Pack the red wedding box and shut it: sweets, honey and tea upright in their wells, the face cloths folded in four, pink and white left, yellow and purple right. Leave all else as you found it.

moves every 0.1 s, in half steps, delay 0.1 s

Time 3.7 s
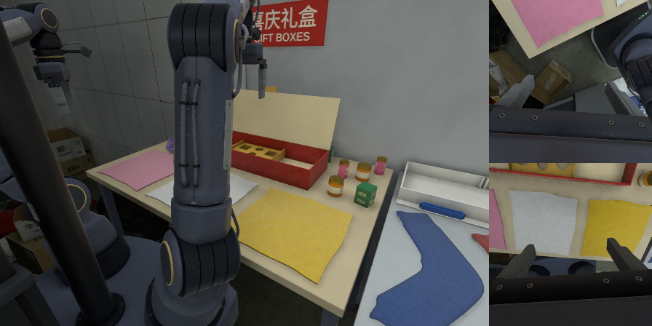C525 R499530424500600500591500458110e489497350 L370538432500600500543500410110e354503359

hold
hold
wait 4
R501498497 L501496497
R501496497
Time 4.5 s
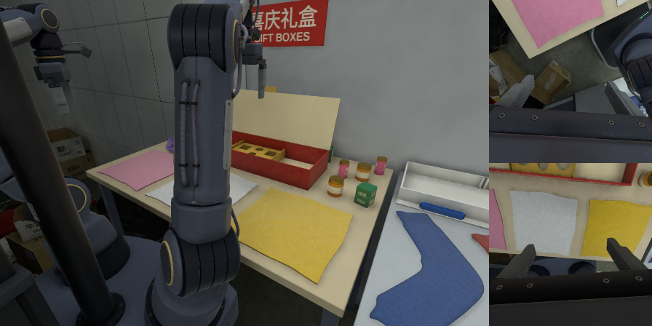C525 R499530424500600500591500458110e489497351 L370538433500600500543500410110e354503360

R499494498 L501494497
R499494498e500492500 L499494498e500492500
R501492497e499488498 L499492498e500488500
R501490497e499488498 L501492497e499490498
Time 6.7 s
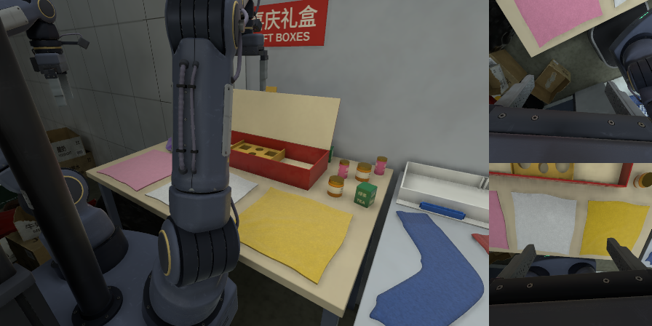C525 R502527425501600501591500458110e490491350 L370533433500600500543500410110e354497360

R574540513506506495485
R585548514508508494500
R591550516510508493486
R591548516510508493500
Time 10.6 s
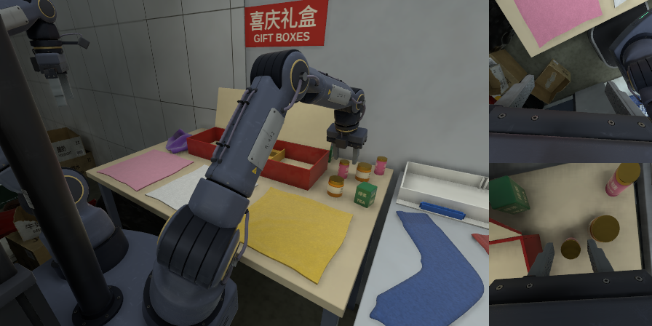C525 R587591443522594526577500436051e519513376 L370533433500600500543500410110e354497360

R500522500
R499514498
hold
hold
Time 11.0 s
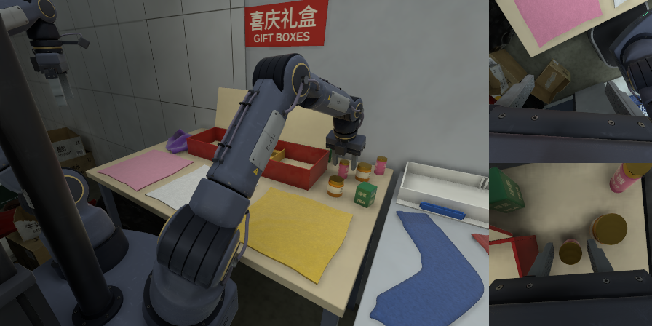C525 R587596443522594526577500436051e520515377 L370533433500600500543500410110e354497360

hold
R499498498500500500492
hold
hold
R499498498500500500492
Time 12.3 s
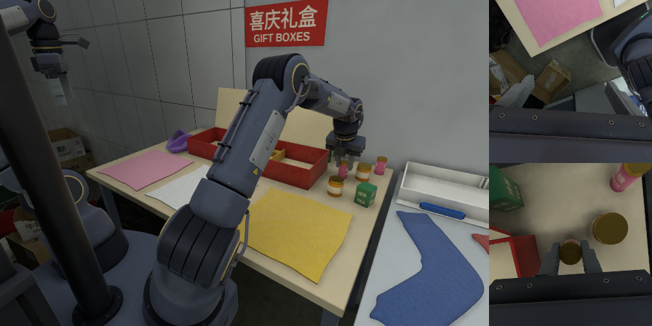C525 R587597443522594526577500436031e520514377 L370533433500600500543500410110e354497360

hold
R500484500
R499466498
R499440498
R497420497
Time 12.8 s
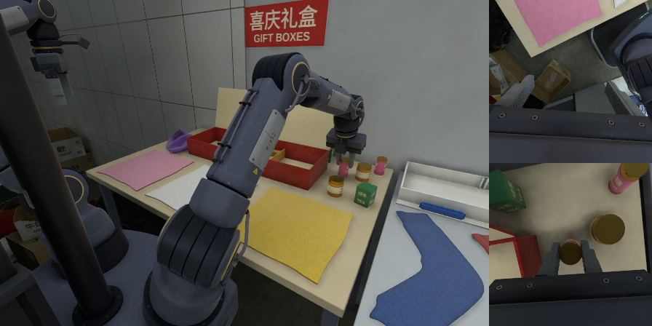C525 R587592443522594526577500436031e519513376 L370533433500600500543500410110e354497360

R489416500500498500500
R476424504
R453446513500496500500
R432468520500494500500
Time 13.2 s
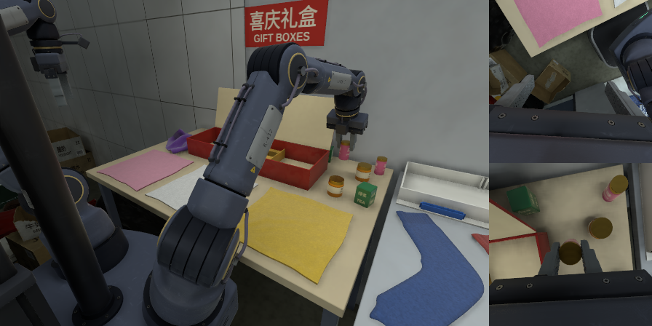C525 R584577444522594527577500437031e517509373 L370533433500600500543500410110e354497360

R415486525500492500500
R405496528500492500500e449478499
R402500527498492501500
R403498529498492501500
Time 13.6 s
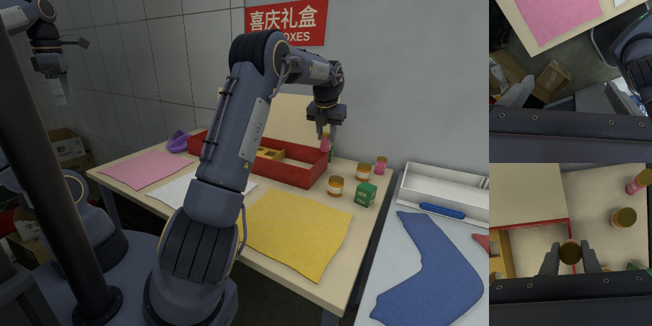C525 R567573449520594528580500441031e508504371 L370533433500600500543500410110e354497360

R405498528500492500500
R401500528500492500500
R402498527500492500500
R401498529501490502500
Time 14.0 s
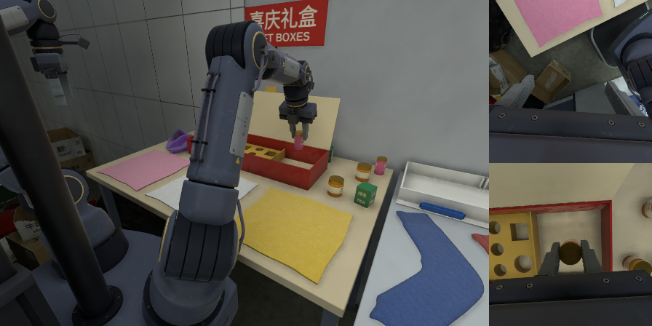C525 R543573456519594529584500446031e496500371 L370533433500600500543500410110e354497360

R401500529501490502500
R403500529500492500500
R405498528500492500500
R405498528500492500500
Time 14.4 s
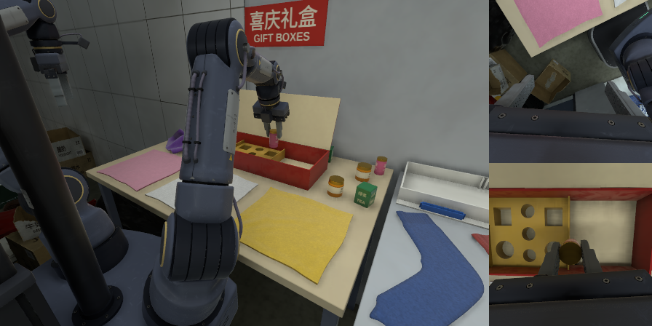C525 R522573462517594530588500452031e488500372 L370533433500600500543500410110e354497360

R407502527500492500500
R414508524500492500500e458508515
R438522517501494502500e465510516
R461536511501496502500e478510514
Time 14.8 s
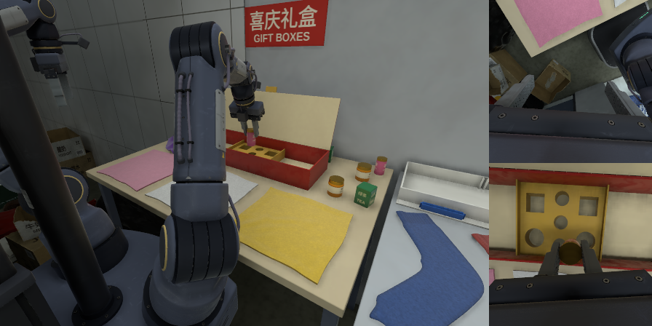C525 R504574467515594530590499457031e481501374 L370533433500600500543500410110e354497360

R482548504e491510513
R496548500e497510512
R501540497e499508512
R501526497e499504507
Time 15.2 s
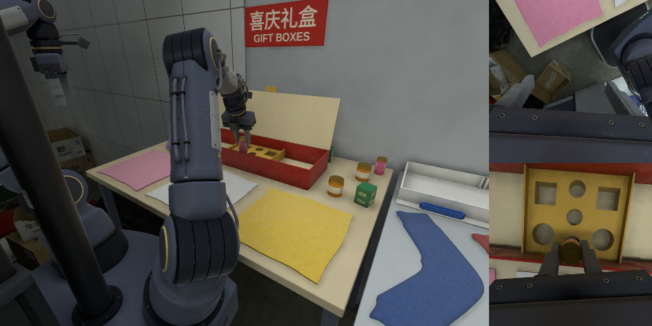C525 R499585469514594531591500458031e478504378 L370533433500600500543500410110e354497360

Re501502502
R501502497
hold
hold
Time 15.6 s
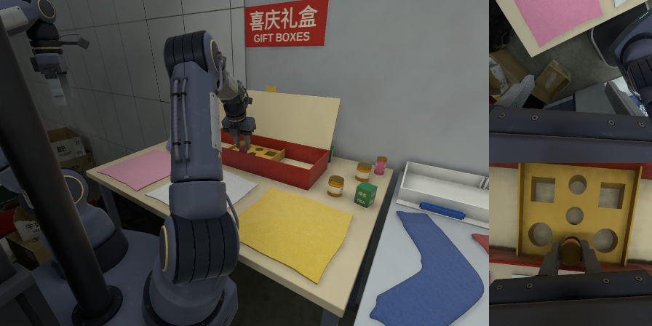C525 R499587469514594531591500458031e478504379 L370533433500600500543500410110e354497360

hold
hold
R503498497
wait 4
R503500501
R503502501
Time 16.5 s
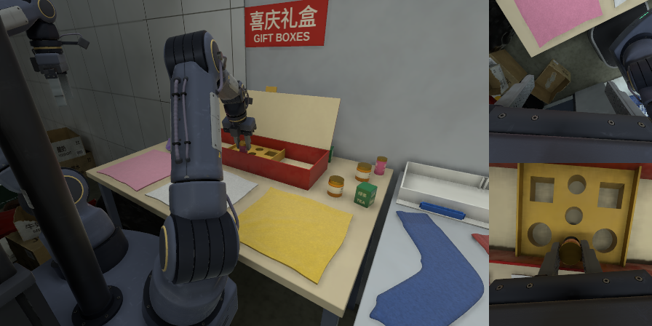C525 R499587469514594531591500458031e478504379 L370533433500600500543500410110e354497360

R502504499
R501504497
R501504497
R501504497
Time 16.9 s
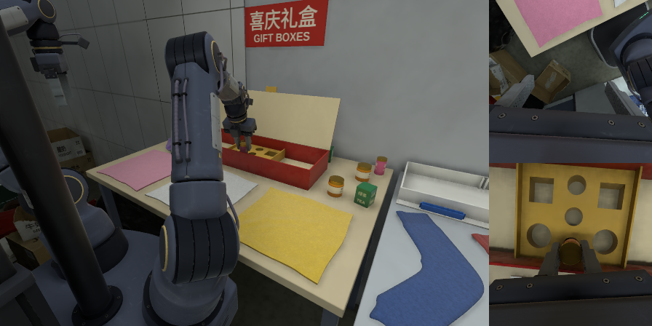C525 R500588469514594531591500458031e478505379 L370533433500600500543500410110e354497360

R501504497
R501504497
hold
R501506497
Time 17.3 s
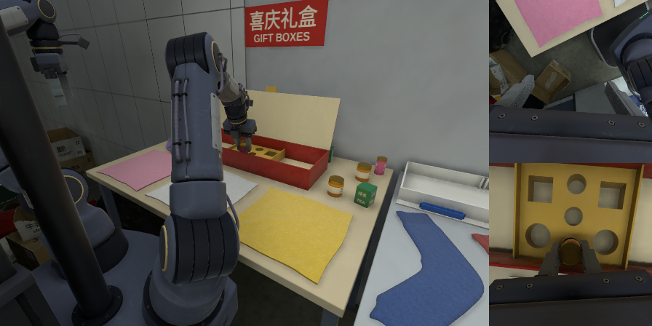C525 R500589469514594531591500458031e478505379 L370533433500600500543500410110e354497360

R501498497
hold
hold
hold
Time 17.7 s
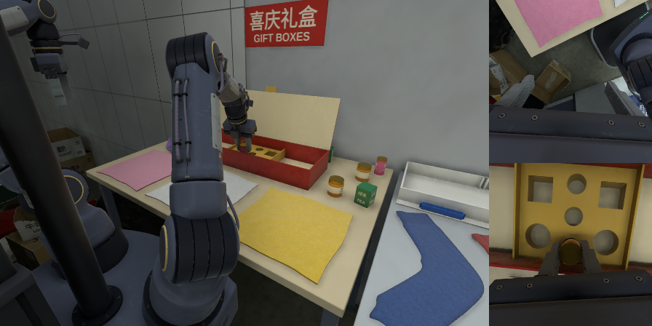C525 R500589469514594531591500458031e478505379 L370533433500600500543500410110e354497360

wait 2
R499498498
hold
R500498500
hold
R501502497
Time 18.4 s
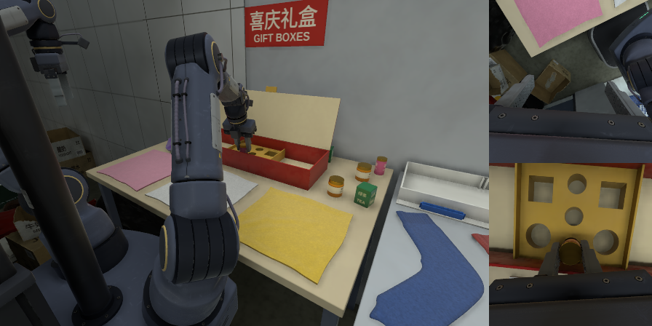C525 R499589470514594531591500458031e478505380 L370533433500600500543500410110e354497360

R501502497
R499504498
R499506498
R501508497
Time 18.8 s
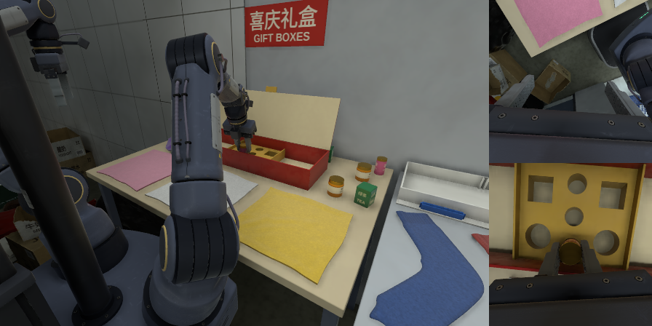C525 R499590470514594531591500458031e478505380 L370533433500600500543500410110e354497360

R501508497
R501508497
R501508497
R501508497
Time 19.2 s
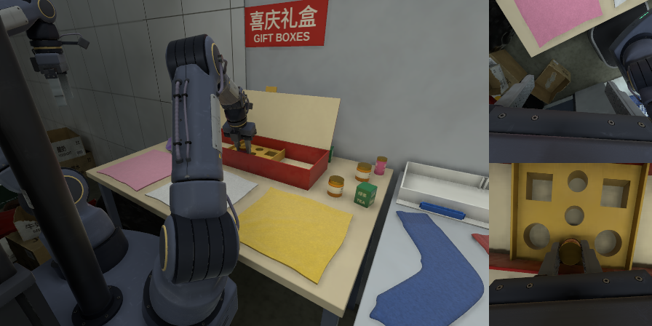C525 R499592469514594531591500458031e478506381 L370533433500600500543500410110e354497360

R502508499
R502508499
R501506497
hold
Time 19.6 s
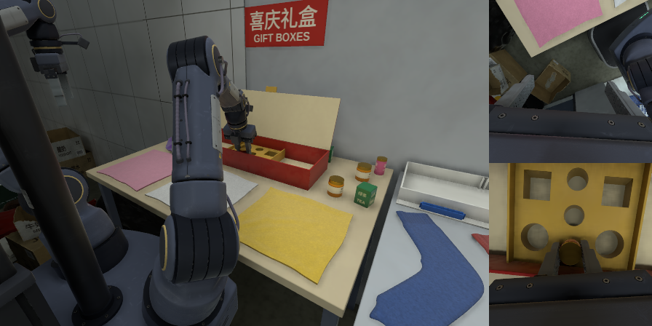C525 R500594470514594531591500458031e478506382 L370533433500600500543500410110e354497360

R501502497
R499502498
R501502497
R501502497
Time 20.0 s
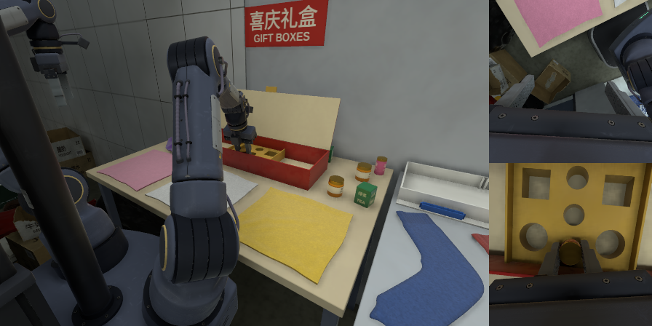C525 R499595470514594531591500458031e478507382 L370533433500600500543500410110e354497360

hold
hold
R501502497500500500513
hold
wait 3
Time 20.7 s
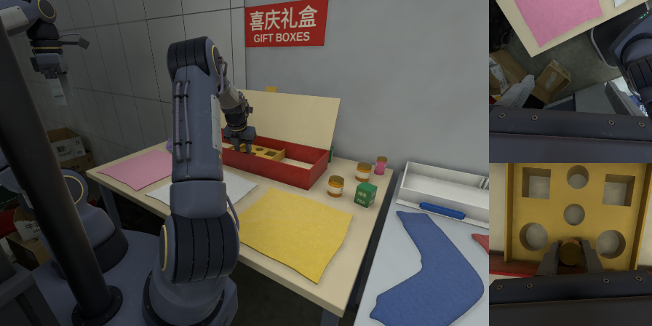C525 R499596470514594531591500458044e478507382 L370533433500600500543500410110e354497360

hold
hold
hold
R501482497
R501462497
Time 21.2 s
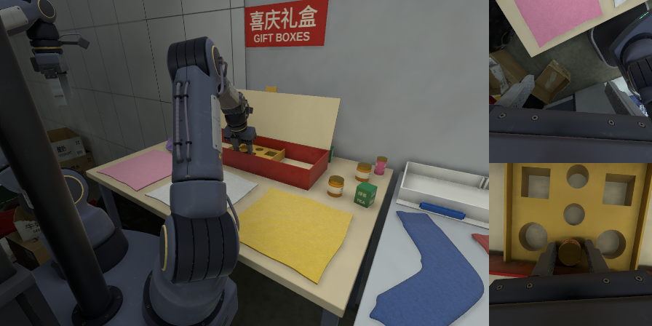C525 R499595469514594531591500458044e478506381 L370533433500600500543500410110e354497360

R504440498
R512426497502502499500
R535436491501504497500
R560454488503506497500
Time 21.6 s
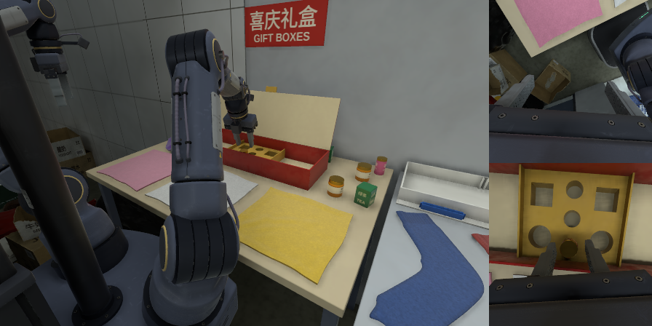C525 R503581469515594531590500457044e480503377 L370533433500600500543500410110e354497360

R585476483504508498500
R599492481504510498503
R605500481505510496500
R605500479505510496500
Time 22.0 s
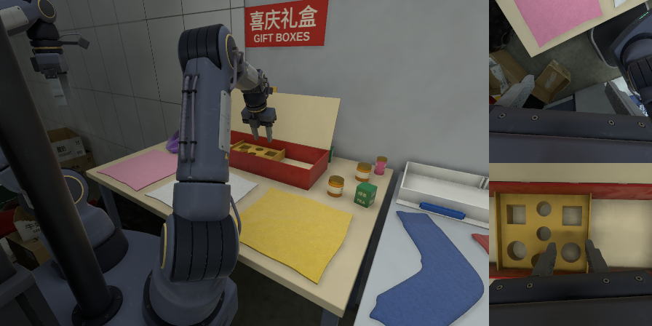C525 R523578466519593533587499451047e488502375 L370533433500600500543500410110e354497360

R608500477505510496500
R606498478505510496500
R605500479505510496500
R605500479506510495500e536512506
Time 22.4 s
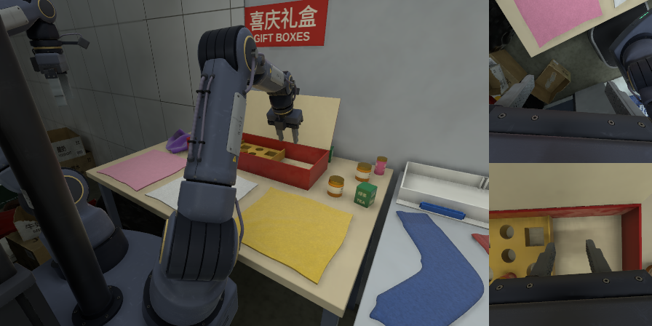C525 R546579462524591534583499444047e497503375 L370533433500600500543500410110e354497360

R605500481506512495500
R605498481505512496503
R606498478505510496500
R606500478505510498500
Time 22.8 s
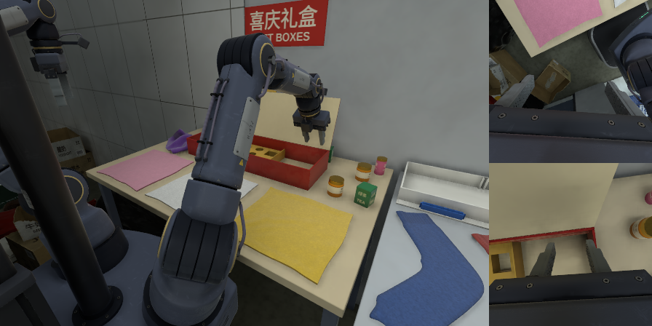C525 R566579459529589535579498438047e504506376 L370533433500600500543500410110e354497360

R606500478505510498500
R603500480505510496500
R606498478506512493500
R613502477506512495500
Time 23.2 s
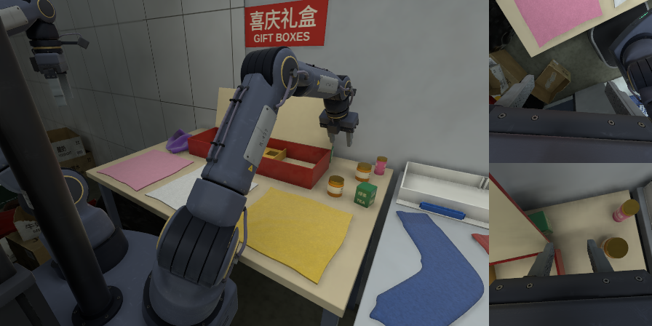C525 R592579454535587536573499432050e518513378 L370533433500600500543500410110e354497360

R609500479505510496500
R605500479505510496503
R591504483505510496500
R578512484505508496500
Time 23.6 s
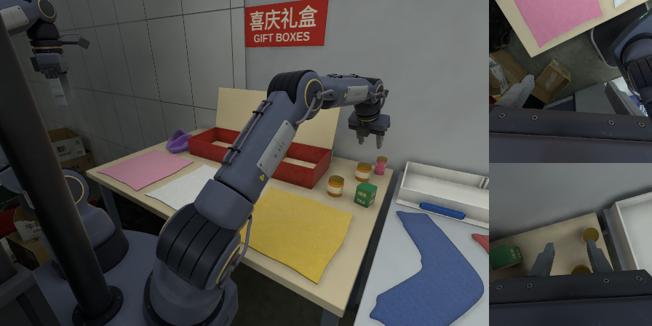C525 R614580450540585535568499426050e531525380 L370533433500600500543500410110e354497360

R550524490504504498500
R528532494502504499500
R512528497
R502520499
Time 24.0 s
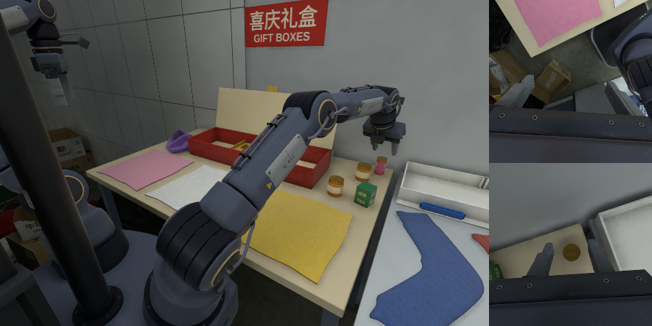C525 R622585449541584535566500425053e536532380 L370533433500600500543500410110e354497360

R499510498
hold
hold
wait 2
R499506498
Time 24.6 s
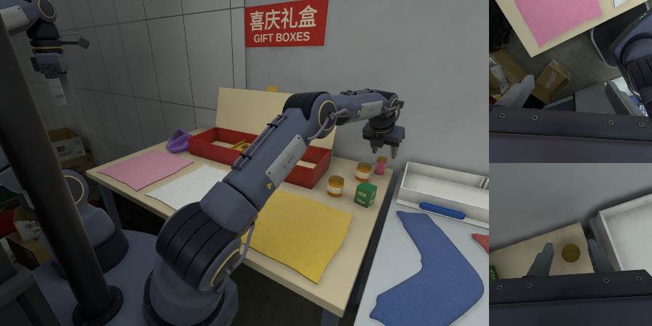C525 R622587449541584536565500424053e536532380 L370533433500600500543500410110e354497360

R499514498
R499526498
R500532500
R500528500
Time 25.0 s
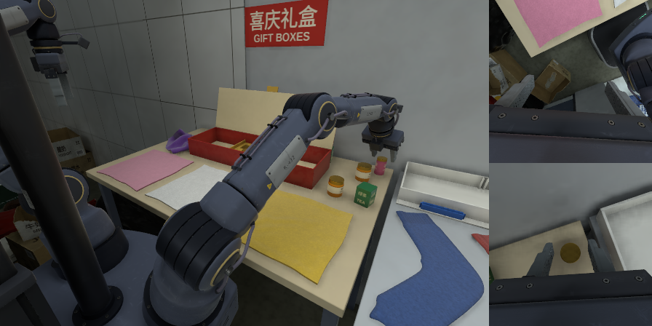C525 R622593449541584536565500424053e536534381 L370533433500600500543500410110e354497360

R499518498
R499506498
R499502498
hold
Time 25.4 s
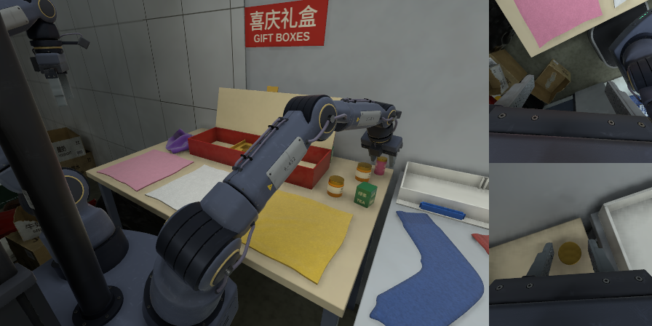C525 R623595449541584536565500424053e537534381 L370533433500600500543500410110e354497360

hold
R499498498500500500492
hold
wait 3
R499498498502500499492
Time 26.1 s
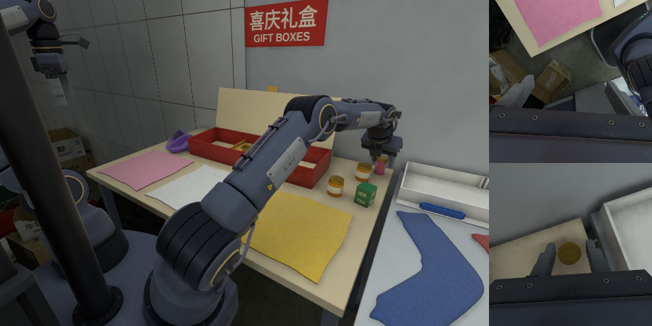C525 R623596449541584535565500424045e537534381 L370533433500600500543500410110e354497360

hold
R497496499500500500492
hold
R499498498500500500492
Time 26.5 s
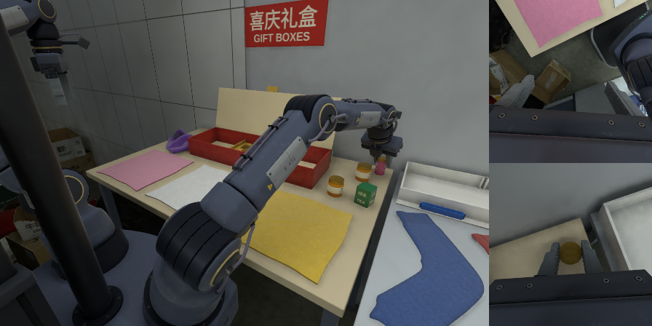C525 R622595449542584536565500424032e536534381 L370533433500600500543500410110e354497360

hold
R499498498500500500492
hold
hold
R499486498
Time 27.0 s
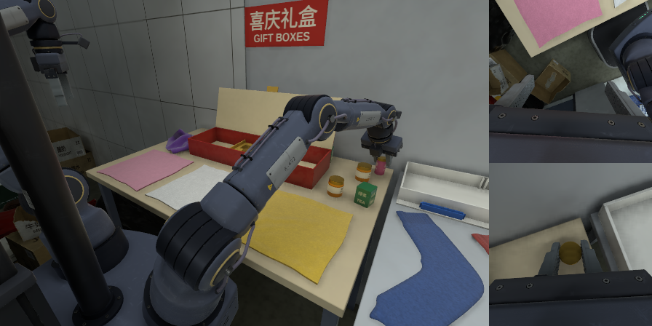C525 R623595449541584536565500424031e537534381 L370533433500600500543500410110e354497360

R499472498
R497452499
R497436497
R488426488
